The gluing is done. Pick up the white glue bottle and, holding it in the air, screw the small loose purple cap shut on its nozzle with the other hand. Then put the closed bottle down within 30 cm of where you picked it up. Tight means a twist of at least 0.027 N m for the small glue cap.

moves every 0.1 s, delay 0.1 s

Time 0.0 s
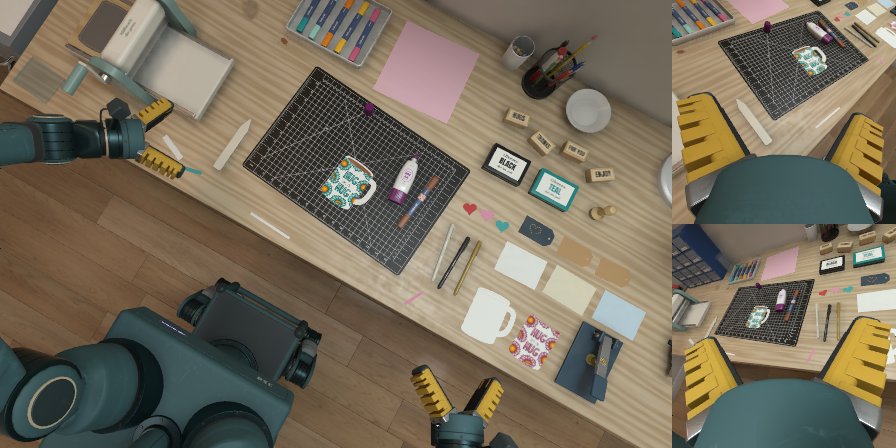C583 R551673210510539592594526478087e505582148 L430691311585551517522495403087e371594262

hold
R501502504500501501500 L505500502500499501500
R503505510499501503500 L512501504499498502500
R506511522497502507500 L526503508498496503500
R508517534494504510500 L539504513498494505500
R508522544492505511500 L548506517497493506500
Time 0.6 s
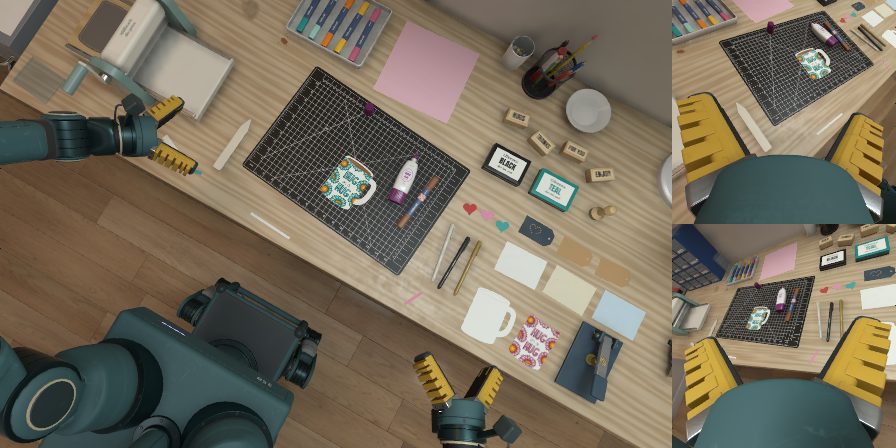C583 R552676216509542590592532476087e508583151 L437692313582554519527494404087e373595263

R507525547491505510500 L551507518497492507500
R505527548490504509500 L552509518497491507500
R503528548489504507483 L553511518497490507463
R501528548488503504500 L553513518497490507500
R499528546488502502500 L553515518498491507500
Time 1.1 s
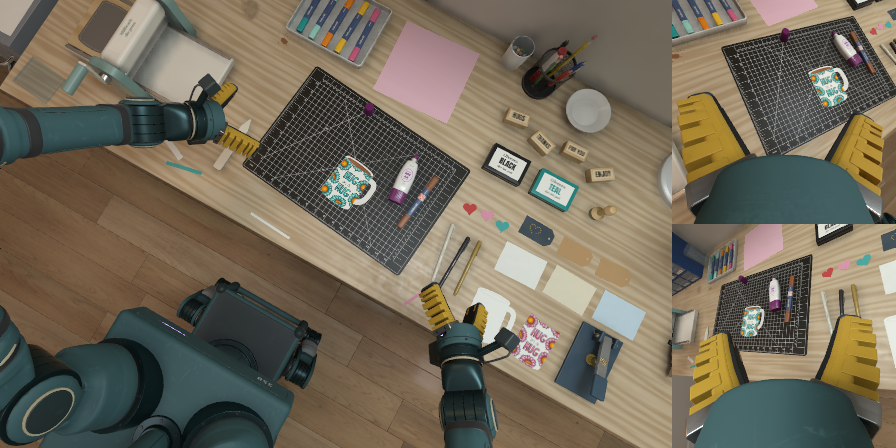C583 R555689240508558581584540463071e519589165 L463697323572564527541492409087e389599270

R498528544489502500500 L551517518498491507500
R497528542490502498500 L547518517498491506500
R496528543490501496500 L544519516499491506500
R495527542491500494500 L542521516499492505500
R494527542492500493500 L542522516499492505500
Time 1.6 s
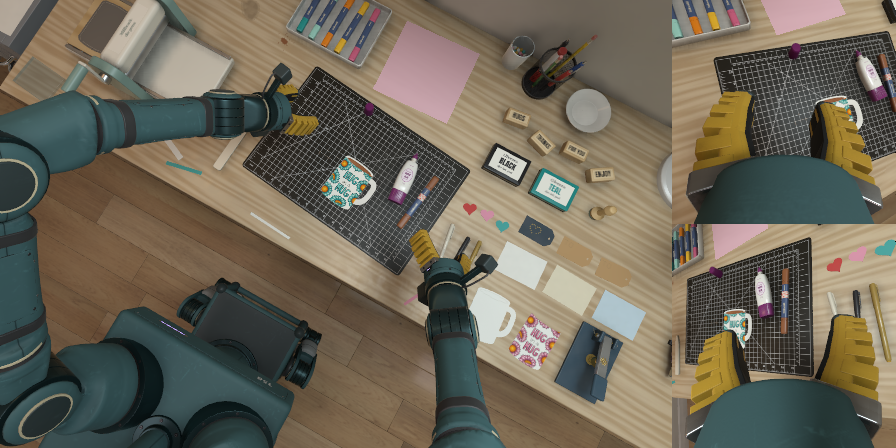C583 R553704263511572569584531454070e525598185 L488706331559573534555494417051e408611277

R492527544493500492500 L541524517499492505500
R491526546494499490500 L542525516499492505500
R490526547495498489500 L544526516499492505500
R489525547497497488500 L542526516499492505500
R487523545499497488500 L539525515500492504500
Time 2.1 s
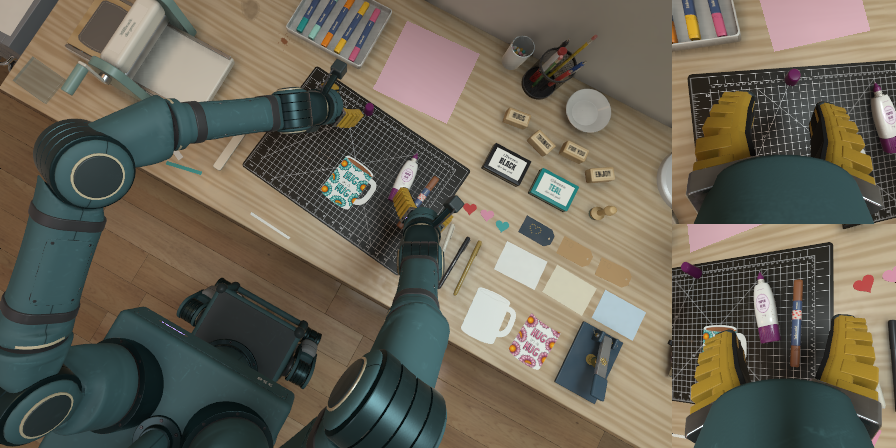C583 R548718286521576561588512454070e514608215 L510719340548579539566497425051e422634284

R488518537500497489500e456526547 L531521511500494503500
R491512526500498492500e462521535 L521515507501496502500
R495506516500499495500e474514521 L511508505
Re488506509 L504503502501499500500
hold
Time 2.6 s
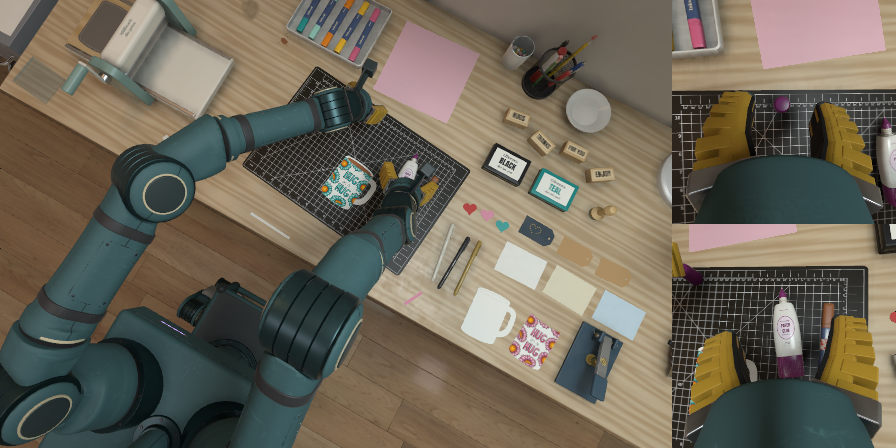C583 R543725300529573562590500457070e496619235 L521727344541581542572500430051e436653282

hold
R500501500500500500477 L500500501500500500491
R501505503 L501504502
R502510506 L502509502
R504517511 L504515503
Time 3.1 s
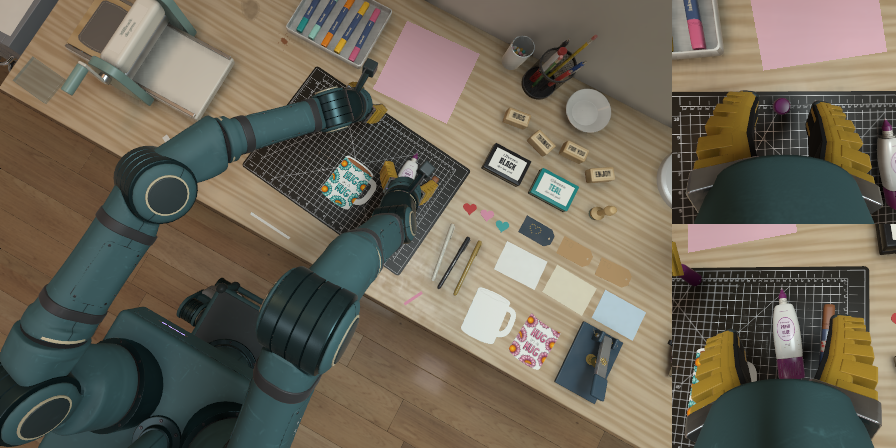C583 R543726301529573562590500457062e495620236 L522728344541581542572500431044e436654282

R505523514 L505519504
R505524514 L504520504
R503522511 L503518504
R502519507 L502515503
R502517504 L502514502
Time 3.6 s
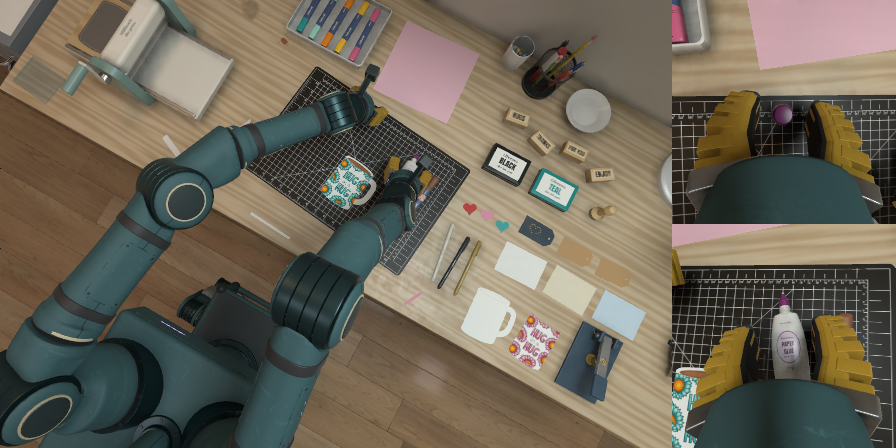C583 R545737307529573561590500457049e497631241 L523737346541581542572500431044e439664280

R501512502 L501510501
R501507501 L500506501
R500504500 L500502500
hold
R500500500
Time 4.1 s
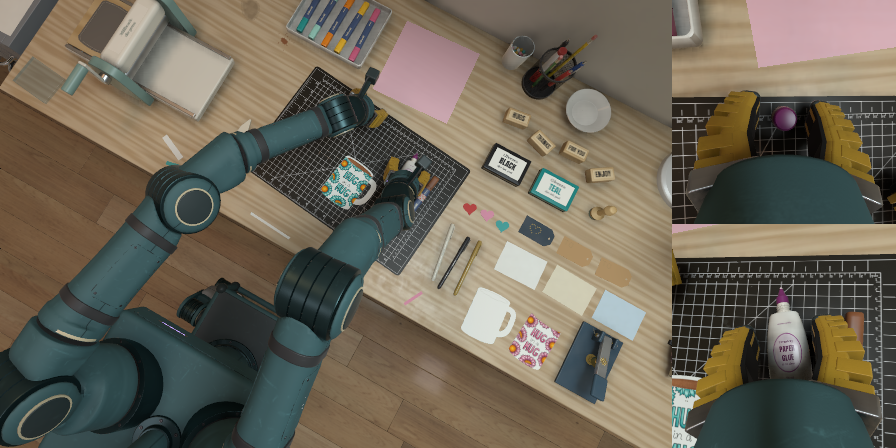C583 R546742308529573561590500457049e498637243 L524741347541581542572500431044e441670279

hold
R500499500500500500460 L500500500500500500471
R500500500500500500460
R500500500500500500460
hold
R500500500500500500460
R500500500500500500490
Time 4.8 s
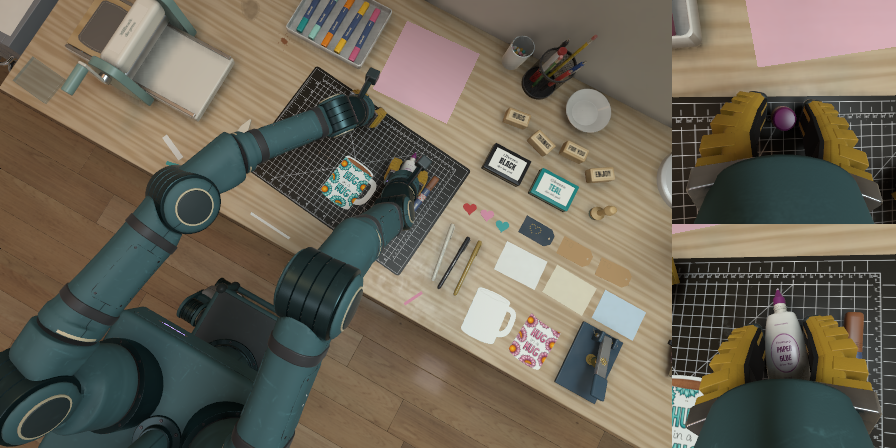C583 R546741308529573562590500457035e498637243 L524741347541581542572500431022e441670279

R500501500500500500490
R500501500500500500490
R500501500500500500490 L500501500500500500495
hold
hold
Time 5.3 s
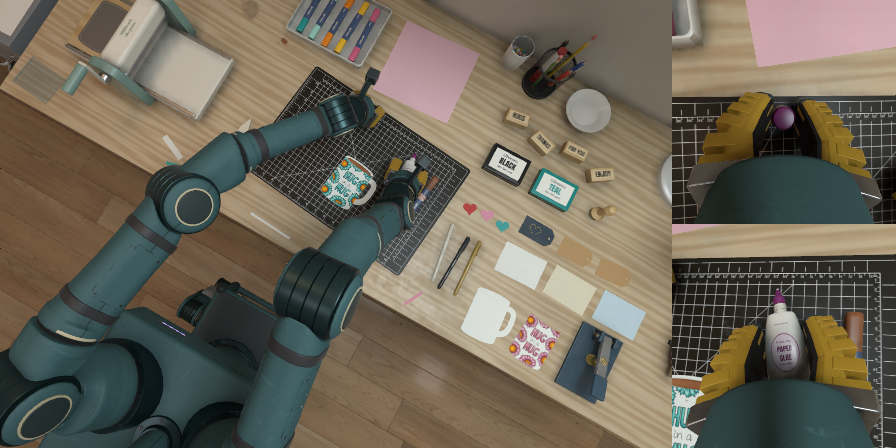C583 R546741308529573562590500457035e497637243 L524741346541581542572500431021e441670279

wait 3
R500495500 L499495500
R500489500 L498489498
R499478501501498500500 L495478496499498499500
R496473501501496500500 L492472492496495498500
R491473502503490500500 L488467490490490496500
R485479503505483501500 L484469487484484495500
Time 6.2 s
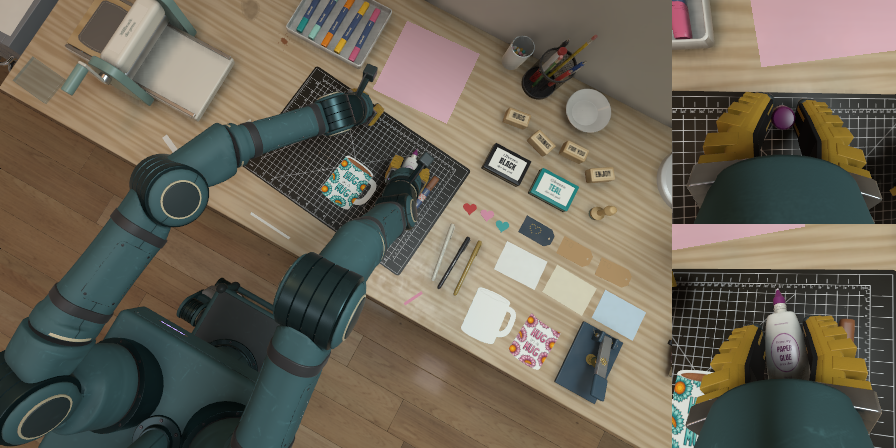C583 R545734308528573563592500460035e498630240 L522733345541581542574497433021e438659281

R480485503507476501500 L481471487480478493500
R478488504510472500500 L479472486478475492500
R476490504512472499500 L479473485477473493500
R475491504513472499500 L479473485477472494500
R475490504514472499500 L479473485477472495500
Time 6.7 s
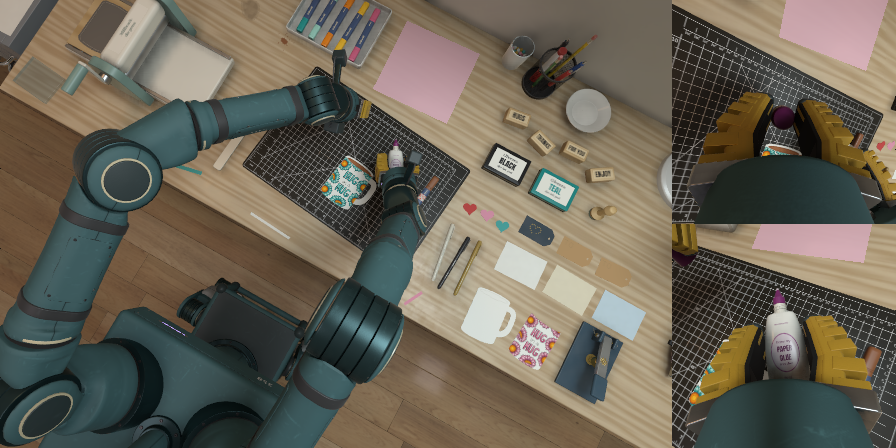C583 R535726310500563578600503498035e509625232 L512718338538588529591470471021e427641285

R475490504515473498500 L479473485477472496500
R475491504517474498500 L479472485477471497500
R474491504519475498500 L478472485477470499500
R476491503520476498500 L479472484477470500500
R475490504521477498500 L480474485478470501500
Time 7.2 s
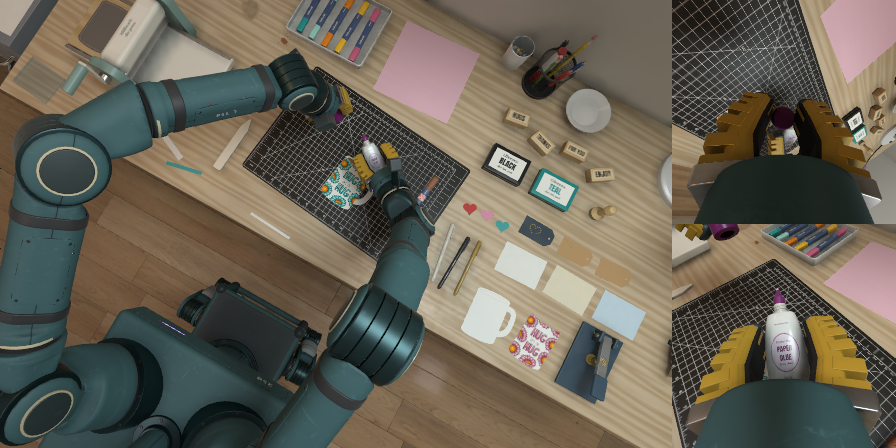C583 R522721312463541584590493543035e515631231 L501704330534593512588464532021e417628284

R476491504521479498500e504522506 L482477486480472502500e483488499
R478491503520482499500 L485482487483475502500e484495503
R483494502516486499500 L492494489487482502500e491501503
R489496502511491500500 L500505492492489502500e500504502
R495498501506495500500 L505510494496495501500
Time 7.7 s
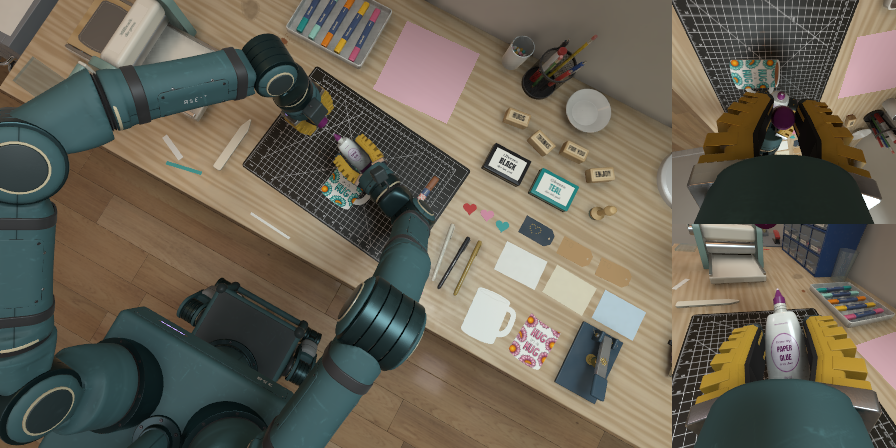C583 R511716313437515576571472565035e517640233 L493694323530595497563482575021e409622284

L505509497
L502505499
hold
hold
hold
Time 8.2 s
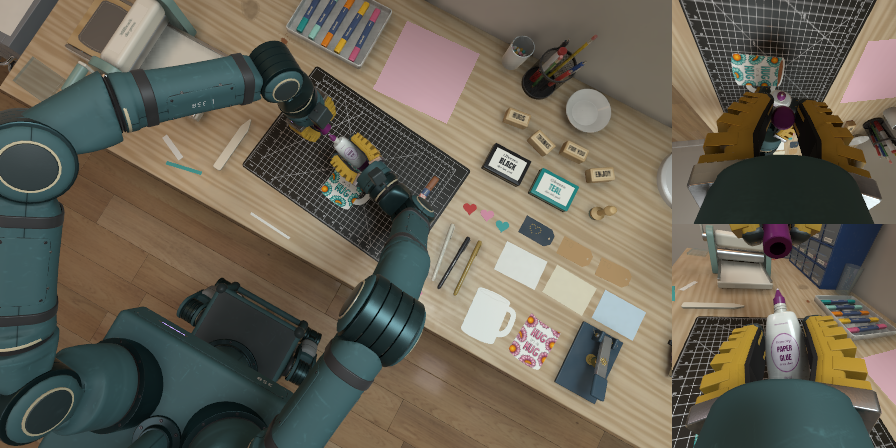C583 R509716313433511574568468566035e518642234 L495698321530595495560485579021e411624284

L499506502
L499513503
L500519503499501499500
L503520502
L507517498
L511515494
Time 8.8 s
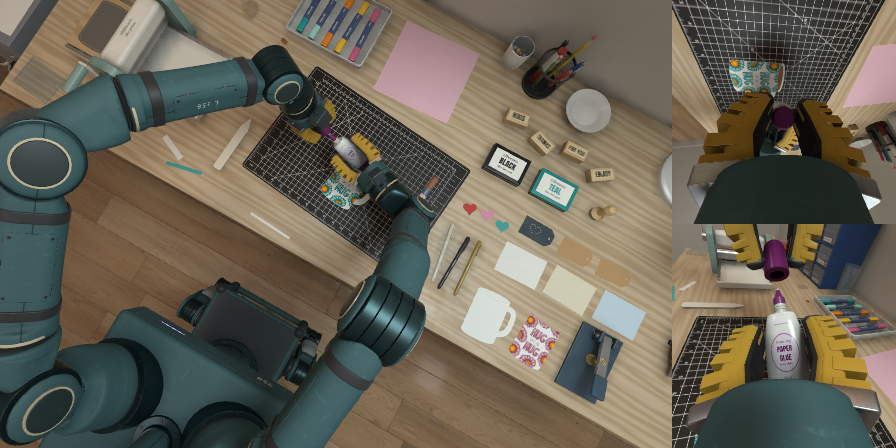C583 R509716313433511574568468566035e518642234 L495704322531595494561485578021e411628286

L511510493
L510509494
L507505496
L505504497501501499500
L502502499508507495500
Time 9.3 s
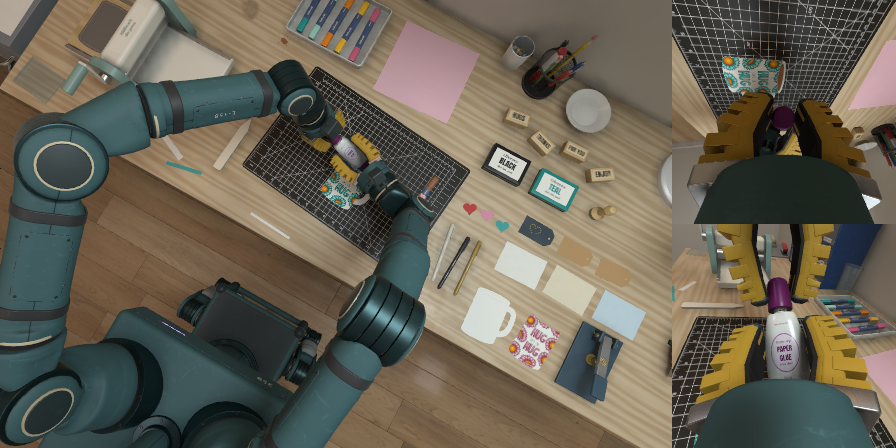C583 R510716313433511574568468566035e518642234 L500710320531595494561485578021e416632286

R498499501 L501501500516514491500
L500500500524521486500
L501500500529525483500
L501500500532528481500
L501500500532529481500
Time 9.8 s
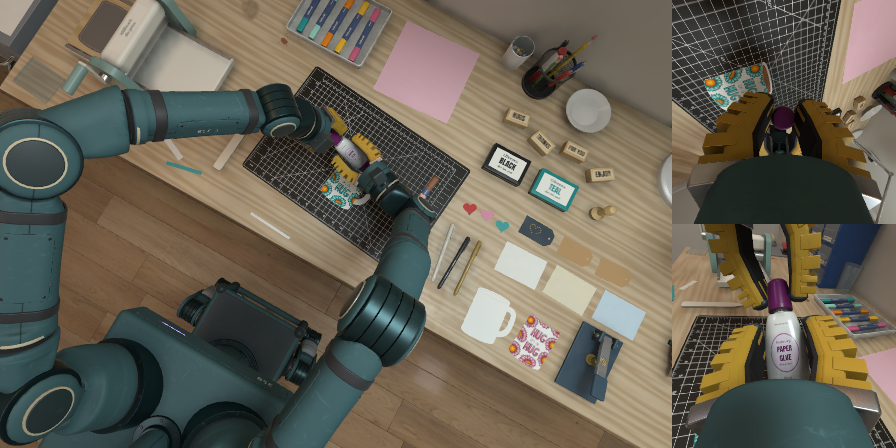C583 R510716313433511574568469566035e518643234 L501710320548587513573453550021e409626286

L501501499531529481500e511483487
L501500498531528481500e516489489
L502500498531528481500
L501500500532528481500
L501502500532528481500
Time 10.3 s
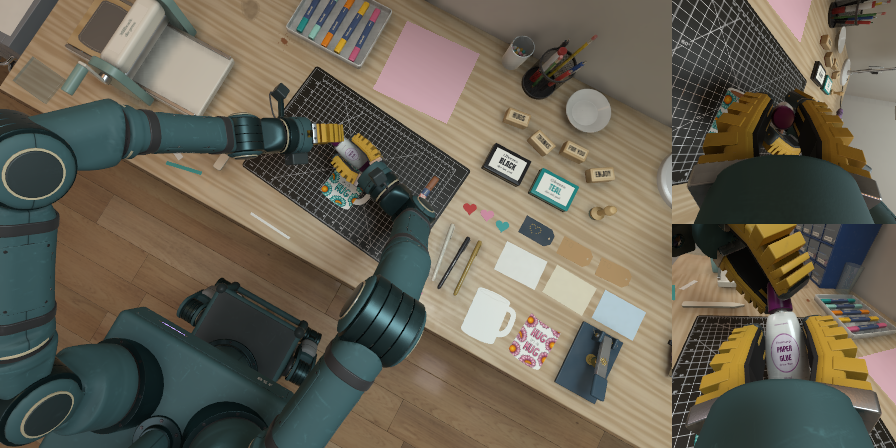C583 R510716313433511574568468566035e518642234 L501709319582554520557422477021e411621282

L501501500533529480500
L502501500534529480500
L501501500533528480500
L501502500533528480500
L501502500532528480500
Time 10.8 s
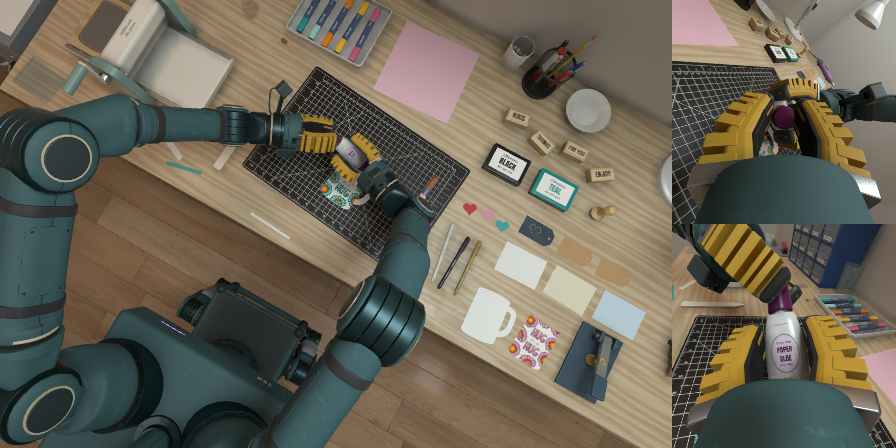C583 R510716313434512574568468566035e518642234 L500709319598521497511439422021e409636289

L501502500532528481500
L502502500533529480500
L502502500532528481500
L502502500531527481500
R500499500 L501502500521518487500
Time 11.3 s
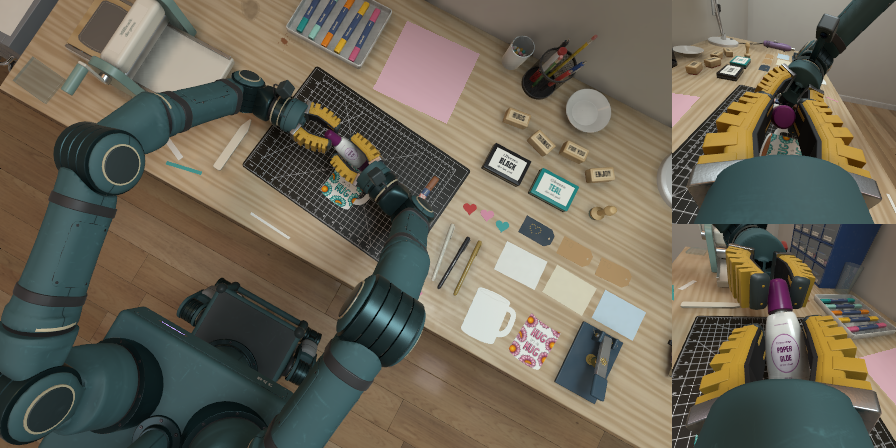C583 R509716313434511574568468566035e518642234 L500709319586502449449503414021e416657292

L501502500510507494500
hold
hold
L502501500500500500518
hold
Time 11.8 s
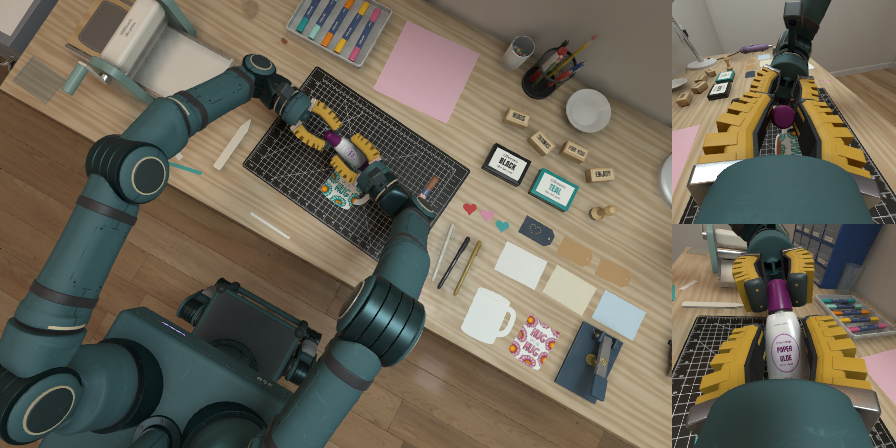C583 R509716313433511574568468566035e518642234 L500710319577503436438525426021e421665290

hold
L502501501
L501500502499498501500
Re500500500 L501499501493491508500e495478502
L501499501484482518500
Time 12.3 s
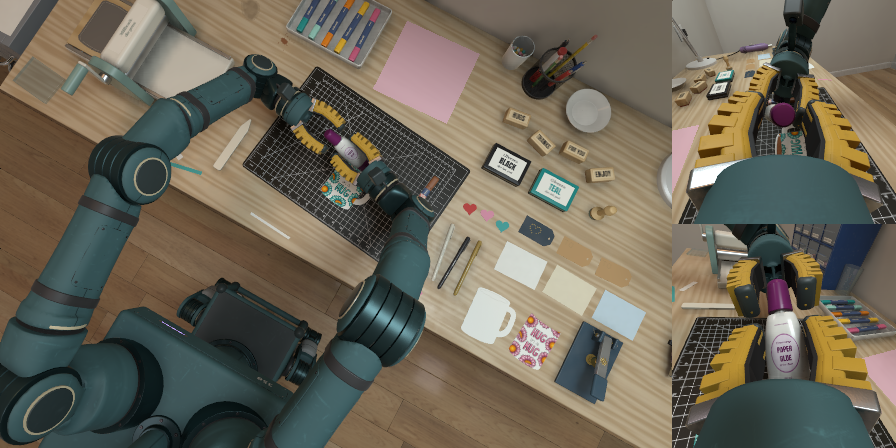C583 R509716313433511574568468566035e518642234 L500710319577503436438525426038e421666290

L501499500480477527500
L501501500480476534500
L501501500480479539500
L501501500479482541500
L501500500476484541500
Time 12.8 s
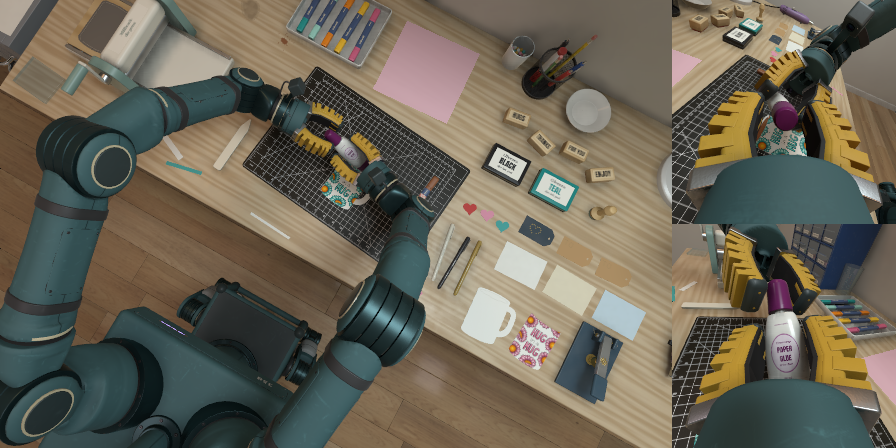C583 R509716313433511574568468566035e518642234 L501710319588528462469474409038e418641288

L501501500472485538500
L501501500467483534500
L501501500462477531500e524503487
L500500500460471527500
L500500500459466525500
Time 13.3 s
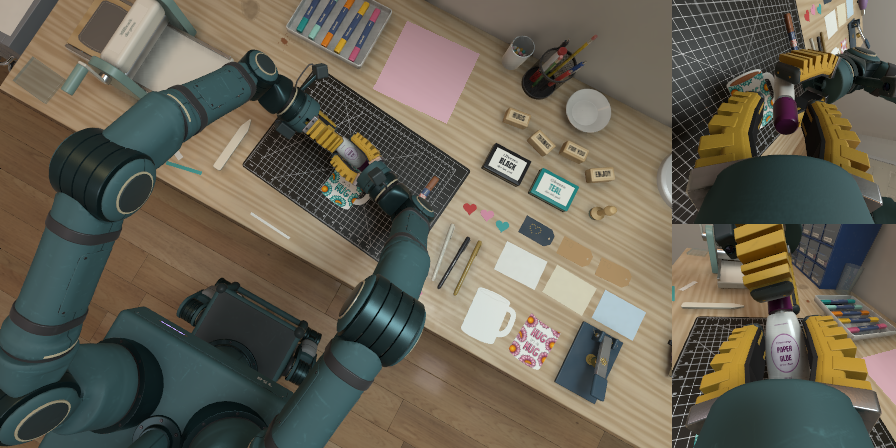C583 R509716313433511574568468566035e518642234 L501711319572558462520430431038e430632279

L500500500466470521474
L500500500481484511500
hold
hold
hold
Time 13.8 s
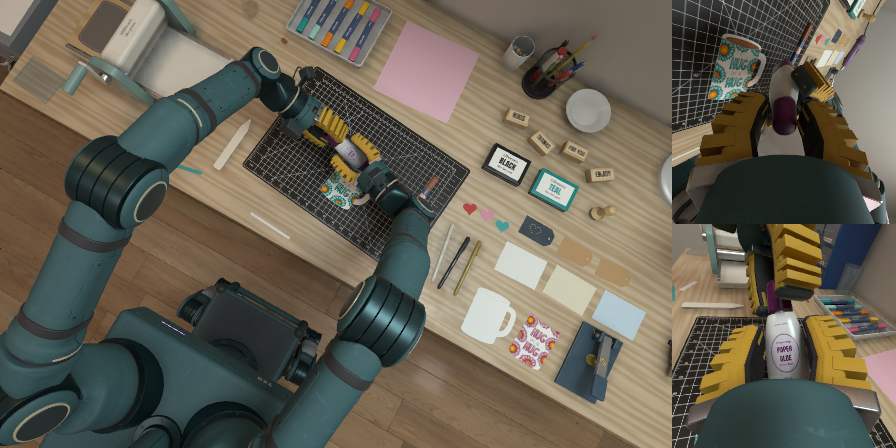C583 R509716313433511574568468566035e518642234 L501710319569560460562422491020e434633278

hold
L500500500508506496500
L500500500523520487495
L500500500537532478500
L500501500542537475500
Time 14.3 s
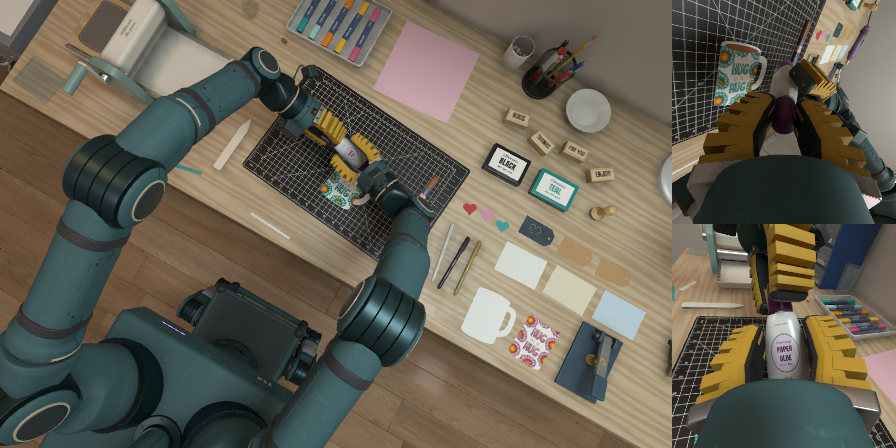C583 R509716313433511574568468566035e518642234 L501710319569560460554420473018e433633278

L500501500542537475500e494500504
L500501500543538475500
L500501500543538474500
L500501500542537474500
L500500500542537474500
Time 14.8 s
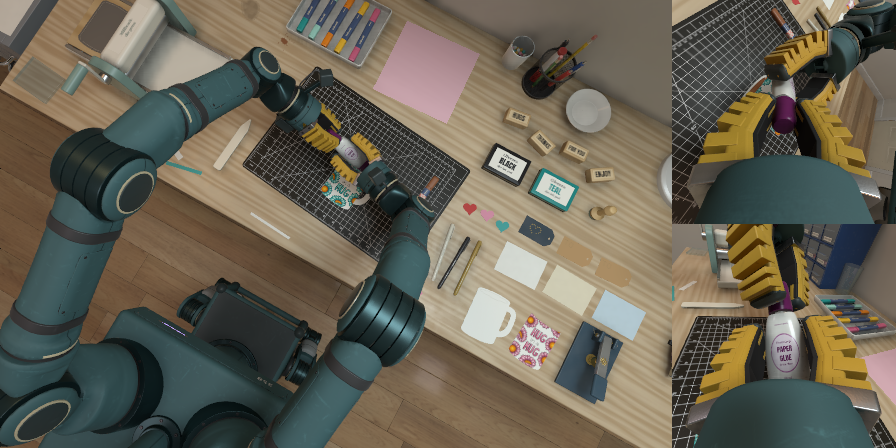C583 R509716313433511574568468566034e518642234 L501711319569560460482460410017e429633281

L501500500542537475500
L501500500543538475500
L500500500543538475500
L500500500542537475500
L500500500542537474500e491504506
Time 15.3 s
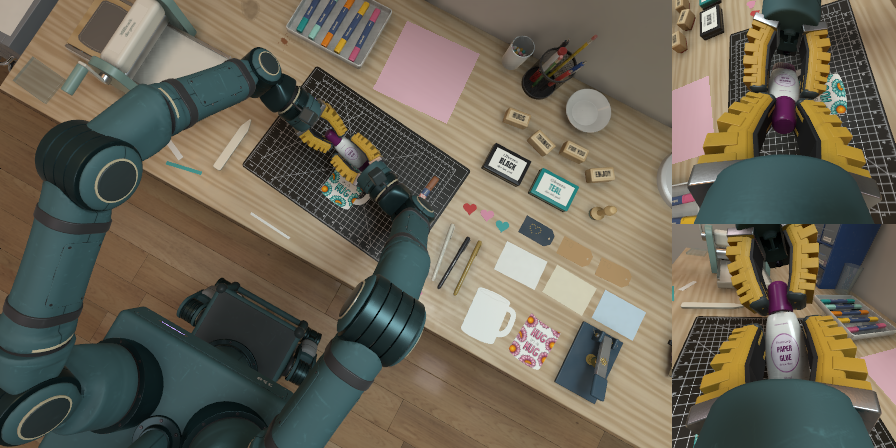C583 R510716313434511574568468566034e518642234 L501711319569561460429543444017e423634284

L501500500542538474500
L501500500542537475500
L500500500542537475500
L500500501542537475500
L500500500542538475500
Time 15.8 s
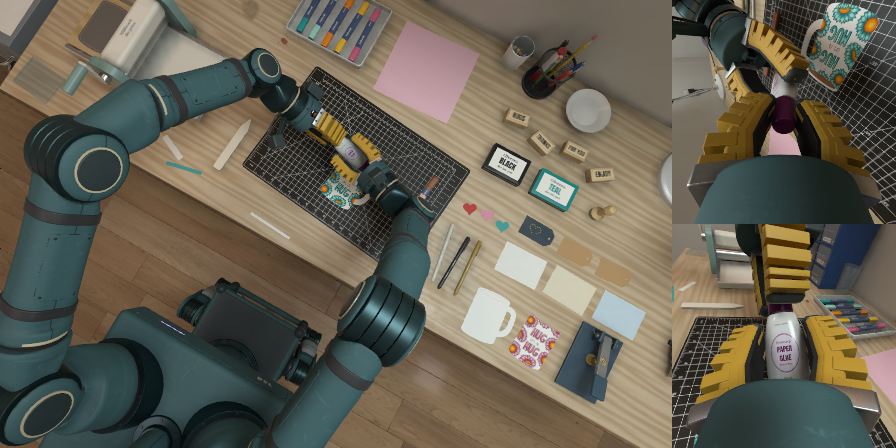C583 R510716313434511574568469566035e518642234 L501711319569560460453579539017e418636287

L501500500542537475500
L501500500542537475500
L500500500543538474500
L500500500542537474500
L500500500543538474500e490510506
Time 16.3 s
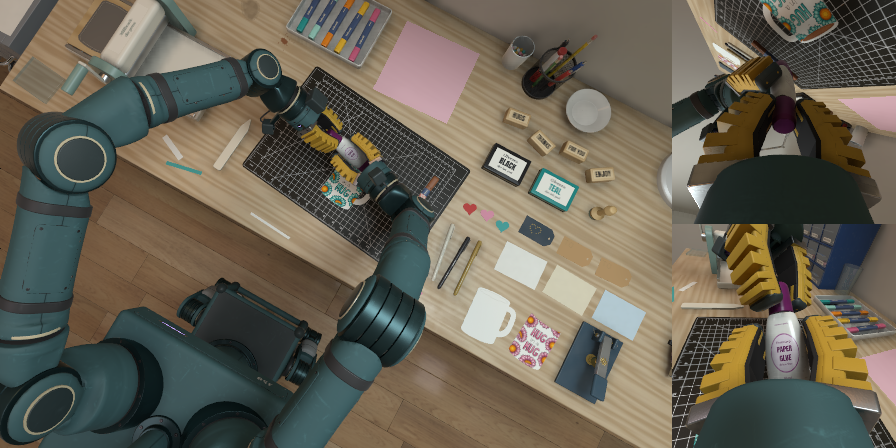C583 R510716313434511574568468566035e518642234 L501711319569561460527529592017e411640290

L501501500542537475500
L501501500542537475500
L500501500535530479500
L500500500519516488500
hold
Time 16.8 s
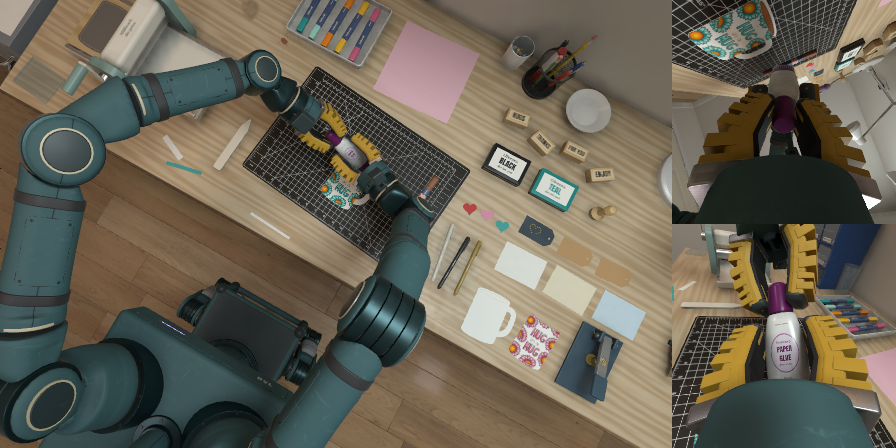C583 R510716313434511574568468566035e518642234 L501711319569560460572450549019e406646293

hold
L501500500500501500500
hold
hold
L500500500500500500529
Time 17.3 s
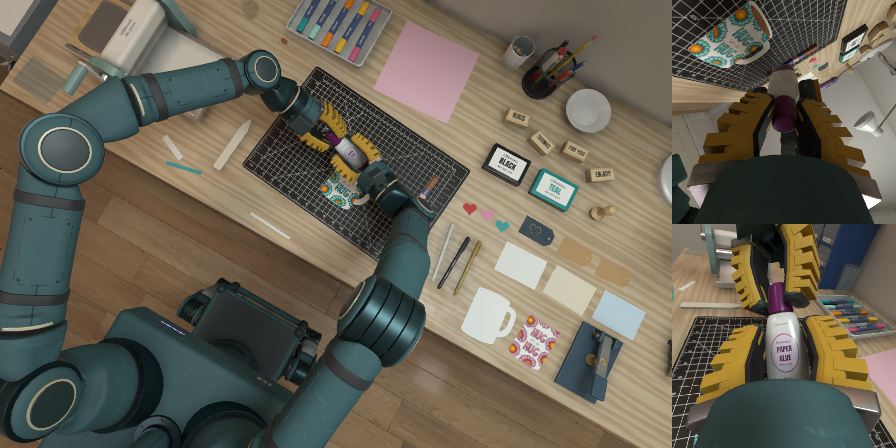C583 R510716313434511574568468566035e518642234 L501711319569560460572446543019e405646293

hold
hold
hold
hold
hold
L498499501
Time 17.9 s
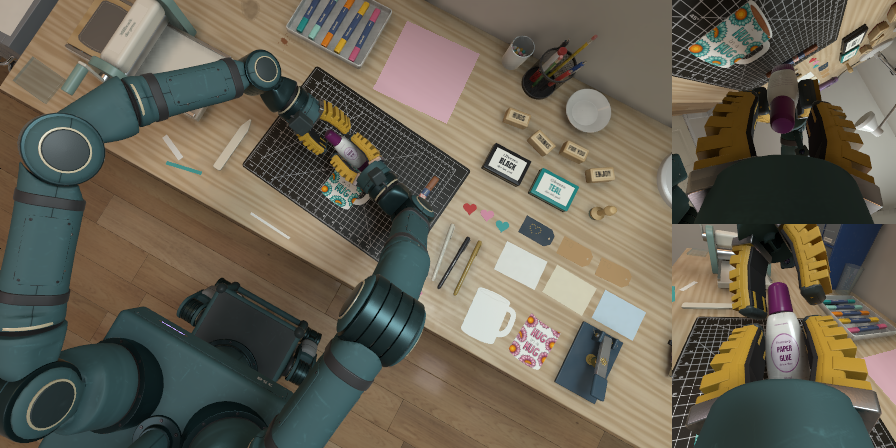C583 R509716313433511574568468566035e518642234 L502711319569560460572446543046e406646293

L494495503
L487489507
L479481512
R502501500498502500500 L473476511
R506503499494505500500 L470472508
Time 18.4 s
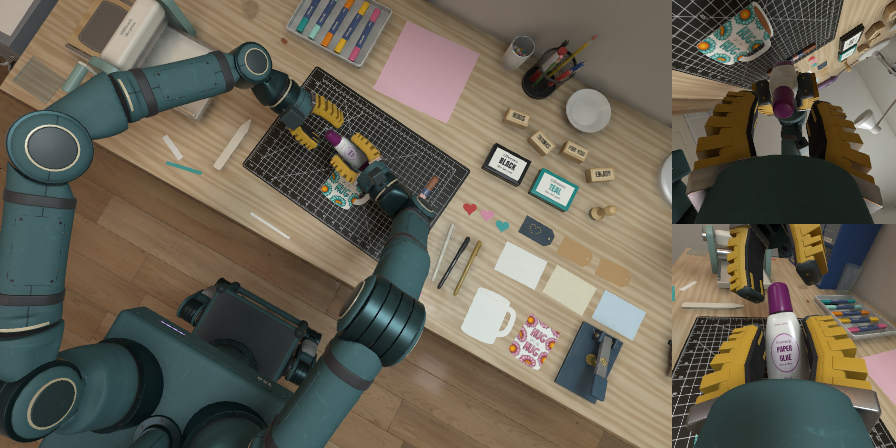C583 R509716313433511574568468566034e518642234 L497706321569560460572445543046e402643293

R513505497488511501500 L469471502
R520509496481517502500 L470471496
R526512495477523502500 L475476493
R529513494476526502500 L482482494
R530513494477529503500e489477498 L490490496e493488495
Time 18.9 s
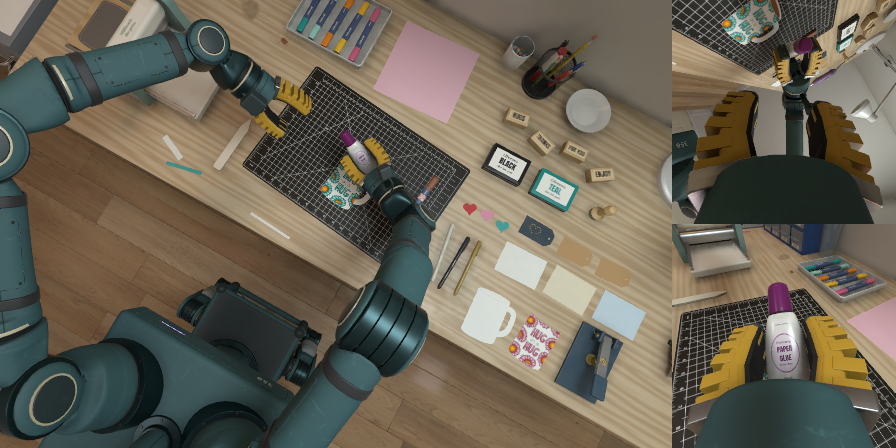C583 R517720312451529582583485554034e517635232 L482692321569560460572445543046e388631290

R531514494477531503500e487480500
R529514494480532503500e486484502
R530514493482533503500e484489505
R530514493484534502500
R530513494486535501500 L500500500
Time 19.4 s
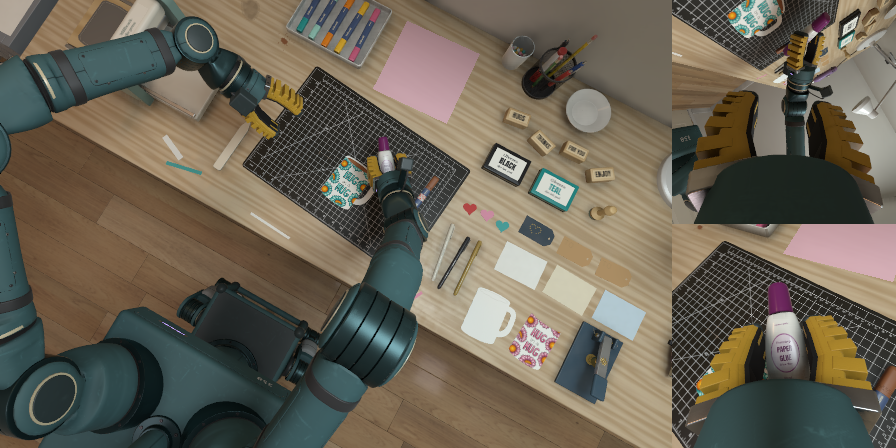C583 R533727309494559581600503506034e511627232 L479690320569560460572445543046e386628289

R527515496489532500500
R522519499492525499500
R515522501495517499500e473522522
R508522503e479524519
R502518504e485521514
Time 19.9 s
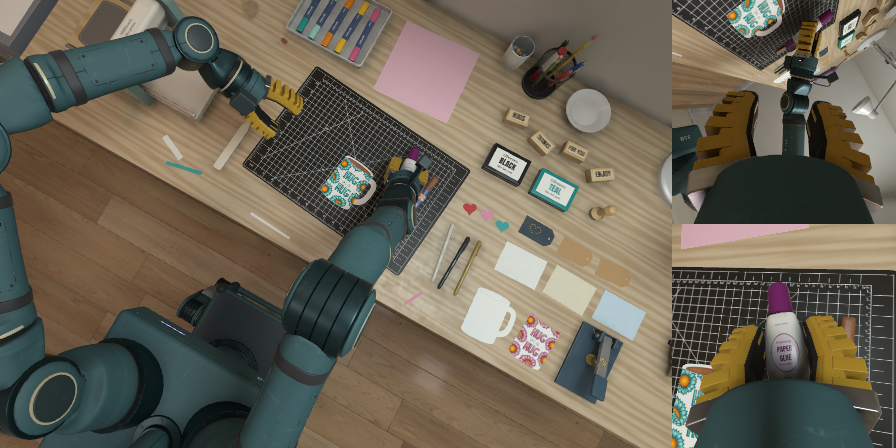C583 R545736307528572563591501459034e500631240 L479690320569560460572446543046e386628289

R501511503500500499500e491514509
R500506501e494506504
Re497502502
R499501500500500500514
hold
